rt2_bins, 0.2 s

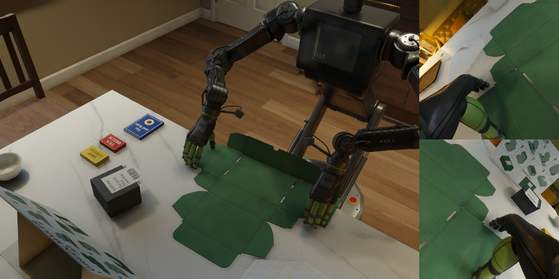R 568 -213 765, -2 -1 -100, 100 9 -2, 96, tips 15 -13 123, 21 106 124, 4 106 125, -13 107 122, -28 103 103. L 541 205 766, -3 0 -100, -100 -7 3, 96, tips 15 12 123, 21 -104 125, 4 -106 126, -13 -107 121, -28 -104 102. Base. Camera 1386 457 1713, -61 -48 -64, -62 78 1

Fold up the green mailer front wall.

0 126 128 128 128 128 128 0 128 128 128 128 128 128 128 128 128 128 128 128 128 128 128 127 128 127 128 128 128 0 128 128 128 128 128 128 128 128 127 128 128 128 128 128 128 128 128 128
